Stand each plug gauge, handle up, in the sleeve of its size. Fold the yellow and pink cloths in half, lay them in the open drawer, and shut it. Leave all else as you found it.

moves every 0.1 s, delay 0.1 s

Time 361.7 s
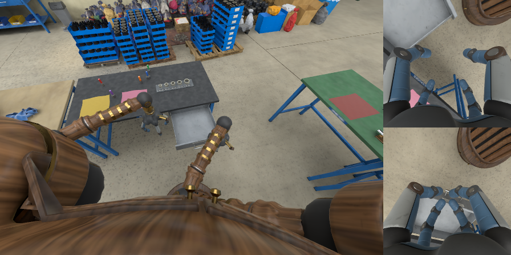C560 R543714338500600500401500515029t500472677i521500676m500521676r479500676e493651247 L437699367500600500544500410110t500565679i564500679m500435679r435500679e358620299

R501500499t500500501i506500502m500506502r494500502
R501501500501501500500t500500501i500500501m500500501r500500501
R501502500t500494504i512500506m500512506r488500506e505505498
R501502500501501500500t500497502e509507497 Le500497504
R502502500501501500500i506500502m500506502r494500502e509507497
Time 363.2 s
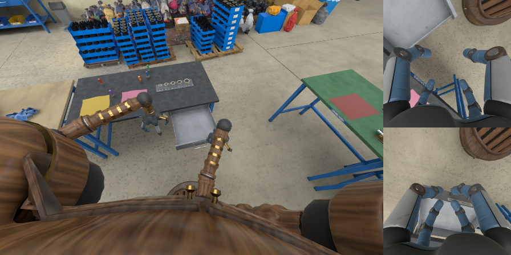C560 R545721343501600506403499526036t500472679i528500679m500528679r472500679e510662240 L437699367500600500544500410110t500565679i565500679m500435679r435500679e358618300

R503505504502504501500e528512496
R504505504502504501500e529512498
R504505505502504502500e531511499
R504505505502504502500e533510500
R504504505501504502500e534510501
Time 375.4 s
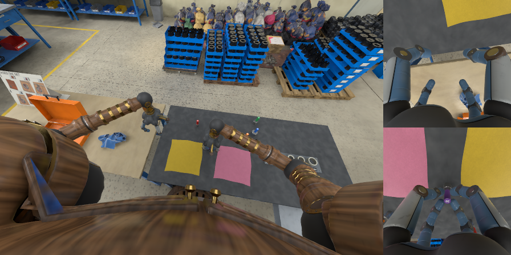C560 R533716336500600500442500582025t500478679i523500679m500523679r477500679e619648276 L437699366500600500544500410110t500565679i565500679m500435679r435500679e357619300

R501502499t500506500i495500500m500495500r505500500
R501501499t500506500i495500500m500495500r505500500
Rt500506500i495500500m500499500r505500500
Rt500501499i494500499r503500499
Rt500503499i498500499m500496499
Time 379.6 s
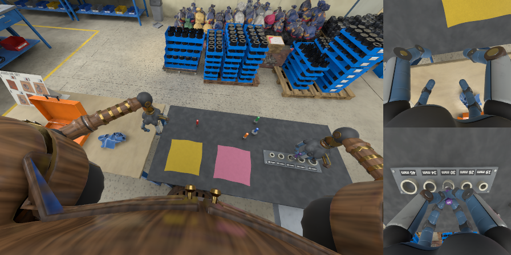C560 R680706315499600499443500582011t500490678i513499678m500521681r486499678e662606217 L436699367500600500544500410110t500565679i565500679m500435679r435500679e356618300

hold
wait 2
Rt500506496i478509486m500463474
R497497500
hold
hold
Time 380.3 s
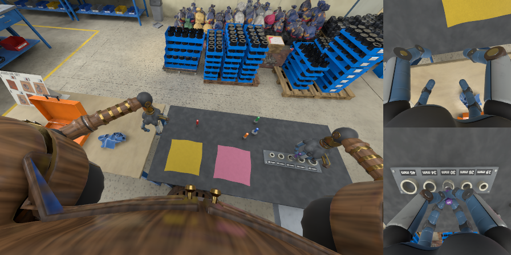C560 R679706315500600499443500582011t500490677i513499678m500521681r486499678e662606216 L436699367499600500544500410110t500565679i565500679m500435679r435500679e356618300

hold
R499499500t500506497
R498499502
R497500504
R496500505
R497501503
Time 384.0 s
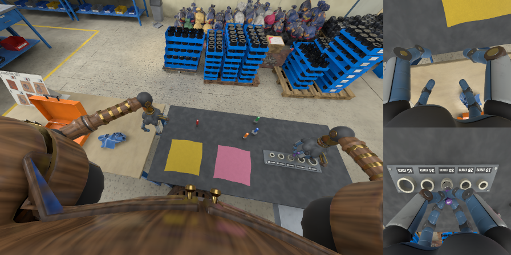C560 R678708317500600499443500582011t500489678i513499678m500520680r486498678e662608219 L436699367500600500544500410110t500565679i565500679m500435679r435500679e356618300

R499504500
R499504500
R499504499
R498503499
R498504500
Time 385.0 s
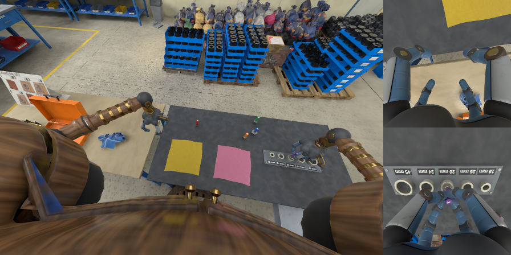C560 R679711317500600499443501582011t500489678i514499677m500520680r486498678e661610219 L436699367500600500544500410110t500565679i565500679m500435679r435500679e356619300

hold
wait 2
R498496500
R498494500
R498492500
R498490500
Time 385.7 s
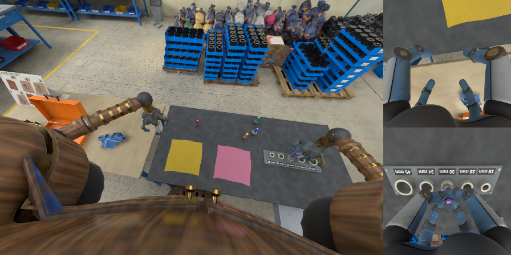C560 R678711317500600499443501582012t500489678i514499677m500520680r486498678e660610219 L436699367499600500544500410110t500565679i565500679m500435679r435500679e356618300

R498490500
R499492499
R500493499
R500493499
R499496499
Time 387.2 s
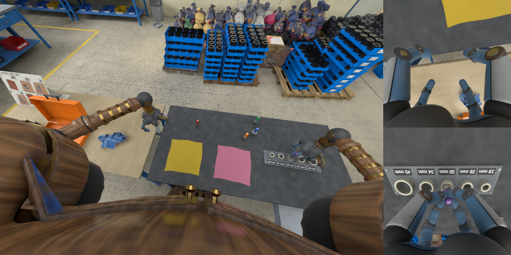C560 R679712317500600499443501582011t500489678i513499677m500520680r486498678e661610219 L436699367500600500544500410110t500565679i565500679m500435679r435500679e357619300

R499499500
hold
hold
hold
hold
hold
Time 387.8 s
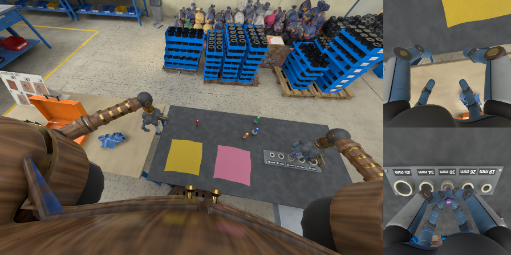C560 R679712317500600499443501582012t500489678i514499678m500520680r486498678e660611219 L436699367500600500544500410110t500565679i565500679m500435679r435500679e356619300

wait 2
R500497500
R500499499
R500501499
R499503499
R499505500
R499499499
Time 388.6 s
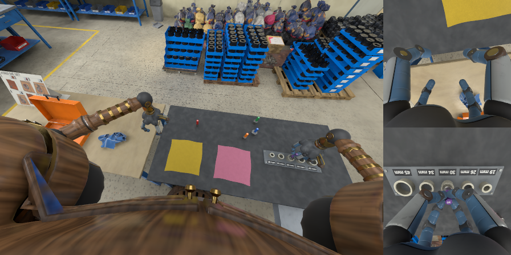C560 R679713317500600499443500582011t500489678i514499677m500520680r486498678e660611219 L436699367500600500544500410110t500565679i565500679m500435679r435500679e357619300

Ri478510486
R500499500
hold
hold
hold
Ri478507486m500466476r522508485
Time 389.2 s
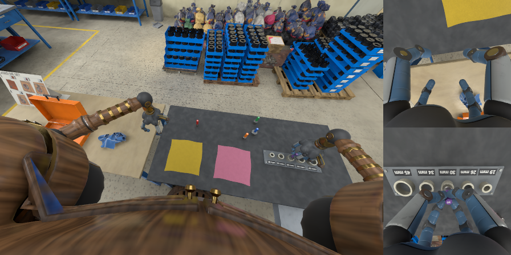C560 R679713317500600499443500582012t500489678i514498678m500520680r486498678e660611219 L436699367500600500544500410110t500565679i565500679m500435679r435500679e356619300

Rt500502499i490504494m500482490r511504494
Rt500499500i500501500m500500501r500501500
R500498499i501501500m500501500r499501500
R499497499t500499500i501501500m500502500r498501500
Rt500498500i502501500m500502499r498501500
Rt500497499i503501499m500503499r497500499
R499498499t500489500i510501500m500507499r491501500
Rt500487500i512501500m500507499r489501500
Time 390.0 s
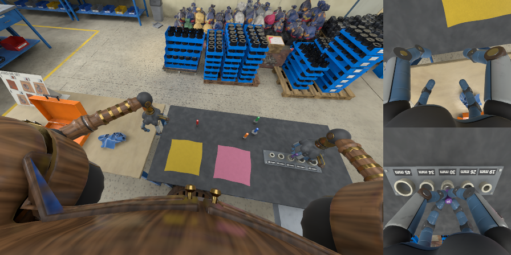C560 R679712317500600499443500582018t500486678i517499678m500523680r483498678e660611219 L436699367500600500544500410110t500565679i565500679m500435679r435500679e356618300

Rt500489501i510501501m500504499r491501501
Ri504501501m500501500r495501501
Rt500503501i498501501m500496500r502501501
Ri496500501m500495500r504501501
R500500499t500505500i495500500m500494499
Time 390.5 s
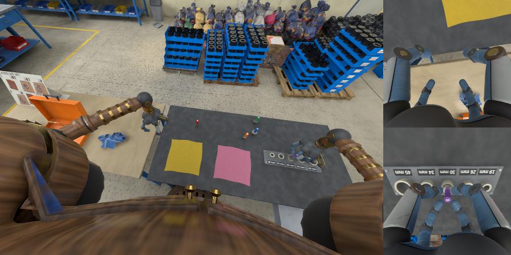C560 R679712317500600499443500582036t500473679i528500679m500528679r473500679e660611219 L436699367500600500544500410110t500565679i565500679m500435679r435500679e356618300

R500501499t500506500i494500500m500494500r506500500
R499501499t500505500i494500500m500495500r506500500
Rt500505500i494500500m500495500r506500500
R499500499t500506500i494500500m500494500r506500500
Rt500506500i494500500m500494500r506500500
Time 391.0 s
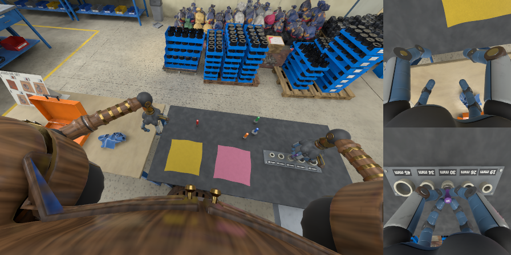C560 R679713317500600499443500582019t500482679i520500679m500520679r481500680e660611219 L436699367500600500544500410110t500565679i565500679m500435679r435500679e356618300

Rt500506499i499500499m500499499r507500499
Rt500503498i494500497m500495497r505500497
Rt500508495i486500492m500486492r512500492
Rt500510494i482500490m500481490r516500490
R499499499t500510494
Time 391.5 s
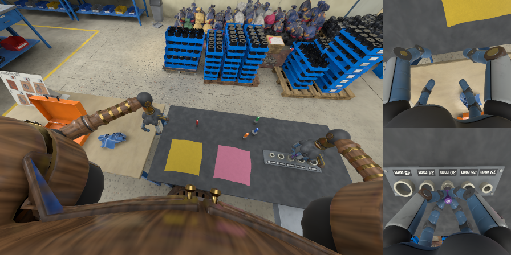C560 R679713317500600499443500582013t500486679i517500679m500518679r484500679e660611219 L436699367500600500544500410110t500565679i565500679m500435679r435500679e356618300

Ri484501491m500483491
R499501499m500484491
R499503499
Ri484501491m500483490r516501491
R500499499t500511493i482501489m500481489r518501489
Rt500513493i480501488m500479488r520501488
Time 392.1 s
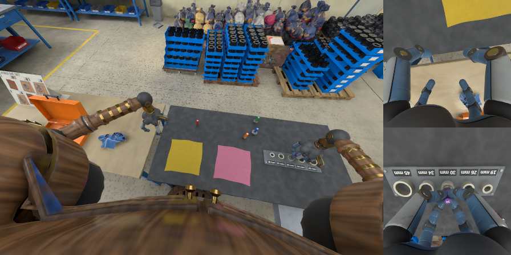C560 R680713317500600500443500582012t500486678i516499679m500517679r485500679e660612219 L436699367500600500544500410110t500565679i565500679m500435679r435500679e357619300

R499500499
Ri480502488
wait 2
Rt500512493i481502489m500480489r519501489
R499499500t500506497i491501495m500490495r509501495
R499498499t500499500i500500501m500499500r500500501
R499498499i501500500m500501500r499500500
R499498499t500498500i501500500m500501500r498500500
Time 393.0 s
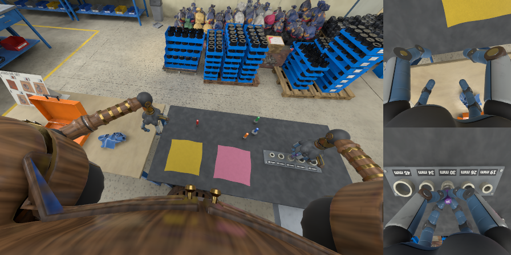C560 R679713317500600499443500582013t500486679i517500679m500518679r484500679e660612219 L436699367500600500544500410110t500565679i565500679m500435679r435500679e356618300

R499498499t500498499i502500499m500502499r498500499
R499495499t500497499i503500499m500503499r497500499
R499483500t500491500i509500499m500509499r491500499
R497472501t500489501m500509500r490500500
R483472508m500506500
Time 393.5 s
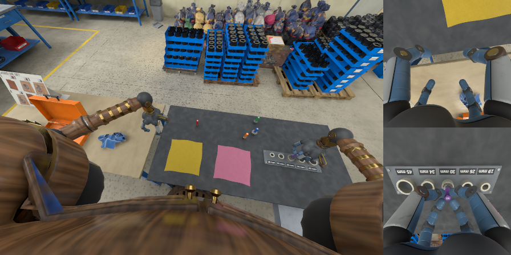C560 R679708317500600500443500582026t500479678i523499678m500524678r478499678e660610218 L436699367500600500544500410110t500565679i565500679m500435679r435500679e356618300

R467479517t500496500
R457488523e502501521
R453496526e501504525
R451499526e498509528
R452499525e496511529
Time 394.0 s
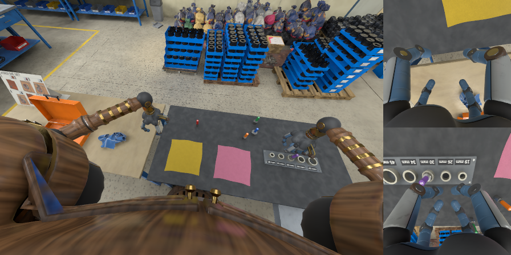C560 R659701328500600499443501582036t500473679i527499678m500528679r472499679e662609224 L436699367500600500544500410110t500565679i565500679m500435679r435500679e357618300

R452499525e496510531
R452499525e495510533
R452499525e493510535
R451499526e491510536
R452500526e489511537
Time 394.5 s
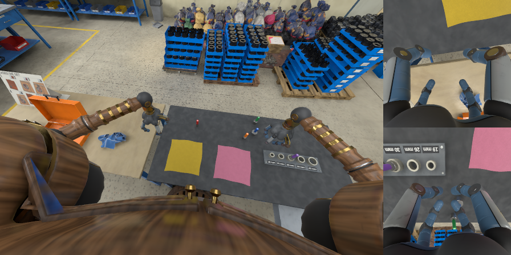C560 R633701343500600499443501582036t500473679i527499678m500528679r472499679e659614241 L436699367500600500544500410110t500565679i565500679m500435679r435500679e357618300

R453500525e488510538
R454500524e487509537
R458502522e485509535
R469507516e487509526
R481509510
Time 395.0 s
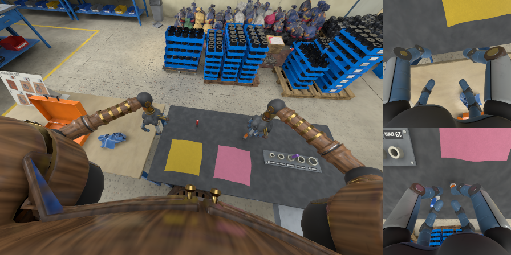C560 R608702356500600499443501582036t500473679i527499678m500528679r472499679e653620261 L436699366500600500544500410110t500565679i565500679m500435679r435500679e357618300

R491506504
hold
hold
hold
hold
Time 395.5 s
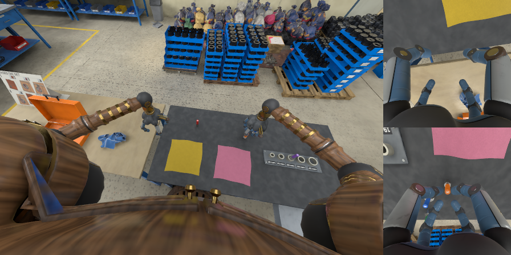C560 R605704358500600499443501582036t500473679i527499678m500528679r472499679e650622265 L436699366500600500544500410110t500565679i565500679m500435679r435500679e357618300

hold
hold
hold
R501500499
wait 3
R499508499t500505500i496501500m500496500r505501500
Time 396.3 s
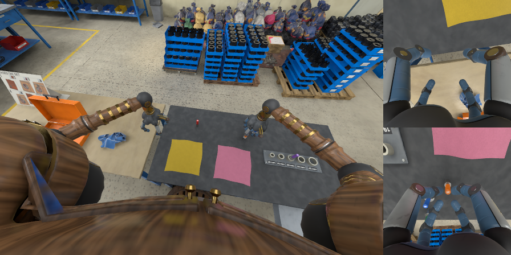C560 R605704358500600499443500582036t500473679i527499678m500528679r472499679e650622265 L436699366500600500544500410110t500565679i565500679m500435679r435500679e357618300

R499517499
R500522499t500505500m500495500r505500500
R501521499t500505500i496500500m500495500r506500500
R499517498t500505500i496500500m500495500r505500500
R500511498t500505500i496500500m500495500r506500500
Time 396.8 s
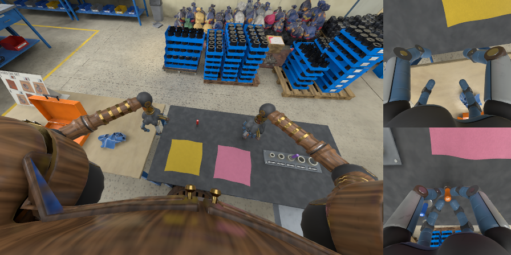C560 R605714358500600499443501582024t500479679i523500679m500523679r478500679e648625264 L436699366500600500544500410110t500565679i565500679m500435679r435500679e357618300

R500505499t500505500i495500500m500495500r506500499
R500502499t500505500i495500500m500495500r506500500
R500501499t500505500i495500500m500494500r506500500
Rt500501499i499500499m500498499r501500499
Rt500507496i490500494m500488493r511500493
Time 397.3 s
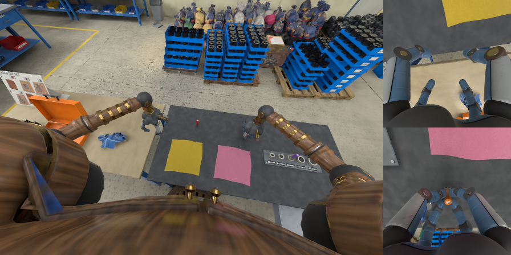C560 R605717358500600500443500582014t500485680i518500680m500519681r484500681e647627264 L436699366500600500544500410110t500565679i565500679m500435679r435500679e357618300

Rt500513491i481500488m500478486r521500486
Rt500518489i475500484m500472482r527500482
hold
R500498499t500511493i484501490m500481488r518501489
Rt500511494i484501491
R500492499
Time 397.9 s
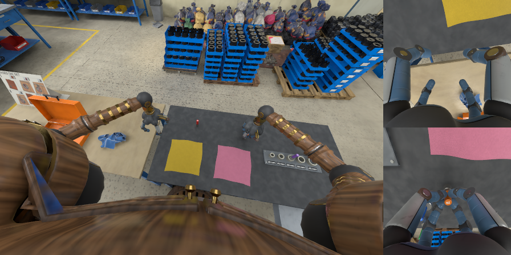C560 R605717358500600499443500582011t500487678i516500678m500517679r485500678e647627264 L436699366500600500544500410110t500565679i565500679m500435679r435500679e357618299

R500483499
R502473498e508487501
R506462495t500512493i482501490m499479488r519501488e512482499
R516466488t500514492i480501488m499477486r522501487e514484489
R530481478t500516490i477501486m499474484r524501484e515488476
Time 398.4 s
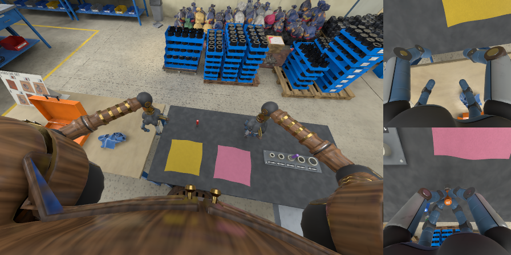C560 R607704357500600500443500582012t500486678i516500678m500517679r485500678e652621261 L436699366500600500544500410110t500565679i565500679m500435679r435500679e357619299

R539493472i476501485m499473483r525501483e515490467
R543497471
R542499471
R542499471
R541499470
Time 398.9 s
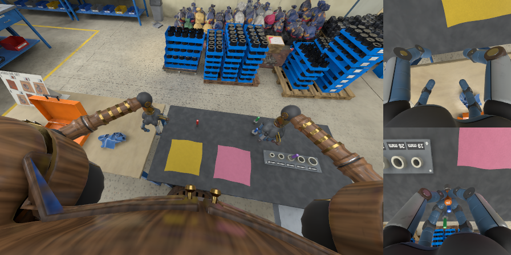C560 R626701344500600500443500582011t500487678i516500678m500517679r486500678e658617244 L436699366500600500544500410110t500565679i565500679m500435679r435500679e356618300

R541499470e507489468
R541498471e506488470
R542498471e504489471
R539500472e503490474
R536502474
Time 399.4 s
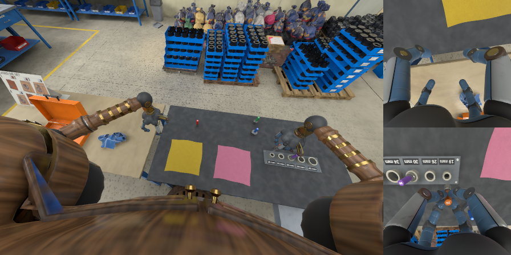C560 R650701327500600500443500582011t500487678i516500678m500517679r486500678e661611225 L436699367500600500544500410110t500565679i565500679m500435679r435500679e356619300

R526506481
R513510490i477502485
R504510496
R500504499
hold
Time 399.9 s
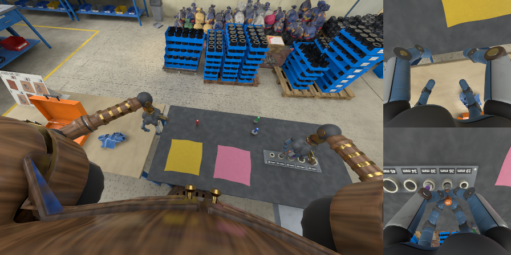C560 R662706319499600500443500582011t500487678i516500678m500517679r485500678e660611218 L436699367500600500544500410110t500565679i565500679m500435679r435500679e356619300

hold
hold
hold
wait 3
R498498499
hold
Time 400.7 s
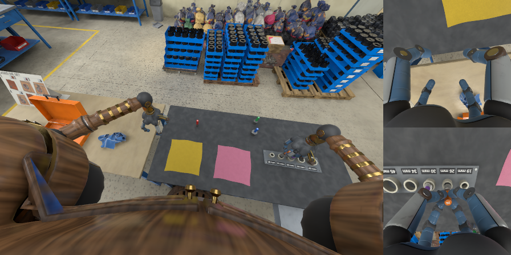C560 R662706319500600499443500582011t500487678i516500678m500517679r485500678e660611218 L436699367500600500544500410110t500565679i565500679m500435679r435500679e356618300

hold
hold
R499499499501499500500
R500501499
R500503498501500500500i477503486m499472482r525502484
R500504498
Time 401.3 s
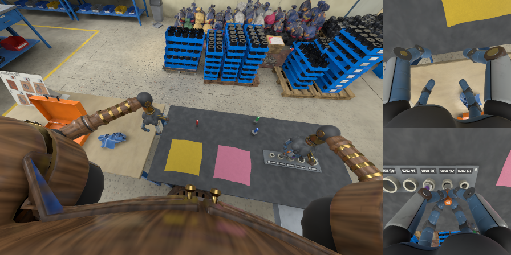C560 R662707319500600500442500581011t500487678i516500678m500517679r485500678e660611217 L436699367500600500544500410110t500565679i565500679m500435679r435500679e356618300

R500504499
R499504499
R498504499
R499504499
R499504499
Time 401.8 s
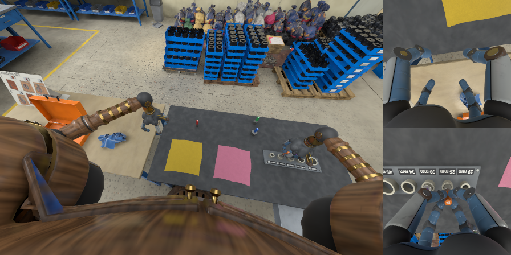C560 R662710319500600501442499582011t500487678i516500678m500517679r485500678e659613217 L436699367500600500544500410110t500565679i565500679m500435679r435500679e356618300

R499504499
R499504499
R499503499
R499503499
R499504499
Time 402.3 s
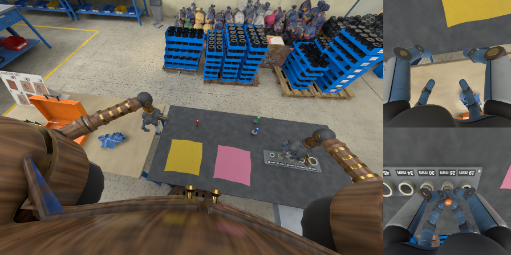C560 R662713319500600501442499582011t500487678i516500678m500517679r485500678e658614217 L436699367500600500544500410110t500565679i565500679m500435679r435500679e356618300

R499504499
R499502499
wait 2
Rt500510494i485502491m500481489r517502490
Rt500502499i496501498m500495498r504500498
R499499499t500499500i501500500m500501500r499500500
Rt500499500i501500500m500501500r499500500
R499498499t500498499i502500499m500502499r499500499
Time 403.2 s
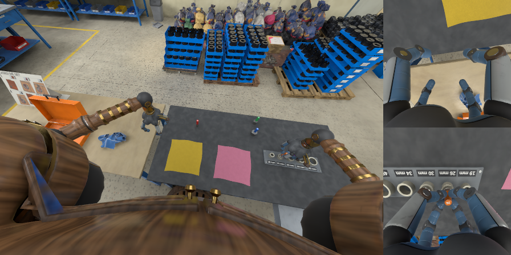C560 R662714319500600501442499582015t500485678i518500678m500520679r483500679e658615218 L436699367500600500544500410110t500565679i565500679m500435679r435500679e357619300

R499496499t500498499i502500499m500502499r498500499
R500484499t500491500i507500500m500506499r493500499
R497472500t500489501i510500501m500509500r488500500e507486500
R484470506t500490501i508500501m500507500r491500500e507487506
R470475513i504500501m500503501r494500501
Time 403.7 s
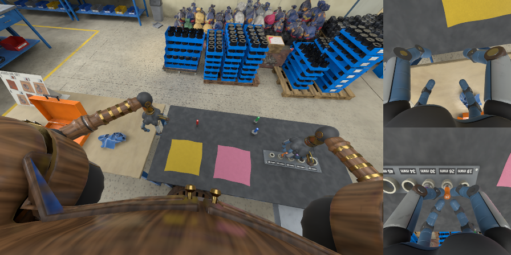C560 R661706319500600501442499582031t500476678i525500678m500526678r476500678e659612217 L436699367500600500544500410110t500565679i565500679m500435679r435500679e356619300

R459486519
R453496522
R450499522
R450499521e496511533
R451499522e495510535
